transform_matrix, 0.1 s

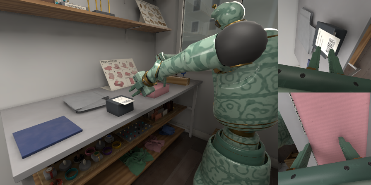R 564 9 77, 2 -1 -100, 100 0 2, 68. L 465 436 134, 80 -1 -60, -60 -3 -80, 20. Base. Camera 9 909 338, 63 -72 -30, -76 -65 -2
right matrix: 0.002 1.000 0.017 0.564 1.000 -0.002 -0.014 0.009 -0.014 0.017 -1.000 0.077; gripper: 0.068
left matrix: 0.006 -0.605 0.796 0.465 -1.000 -0.026 -0.012 0.436 0.028 -0.796 -0.605 0.134; gripper: 0.020
base: 0.000 0.000 0.000

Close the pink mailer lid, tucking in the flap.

right matrix: 0.002 1.000 0.003 0.563 1.000 -0.002 -0.017 0.009 -0.017 0.003 -1.000 0.082
left matrix: -0.015 -0.480 0.877 0.440 -1.000 -0.005 -0.019 0.446 0.014 -0.878 -0.479 0.114
